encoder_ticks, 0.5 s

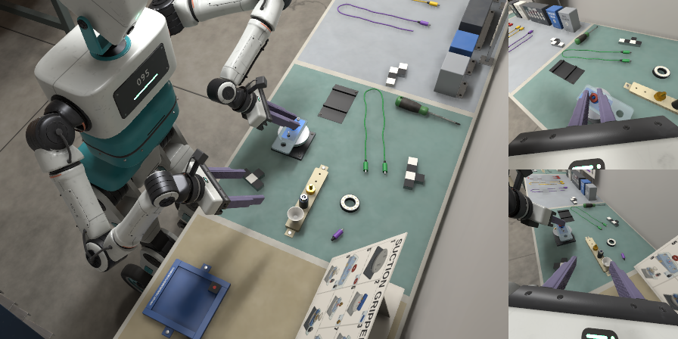R joints 38 24 -14 120 -114 95 -12, 487 -76 177, 37 68 -63, 88 -48 0, 80. L joints 107 28 -117 127 -119 102 141, 454 220 96, 54 49 -69, 67 -74 0, 20. Torso joints 354. Base. Camera 906 -639 1243, -33 47 -82, 86 50 -6
2479,2321,1892,3409,756,3125,1916,80,3270,2364,718,3498,699,3213,3652,20,354,0,0,2048

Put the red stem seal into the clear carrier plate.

2478,2321,1892,3408,756,3124,1915,80,3256,2360,709,3494,680,3206,3660,15,354,0,0,2048
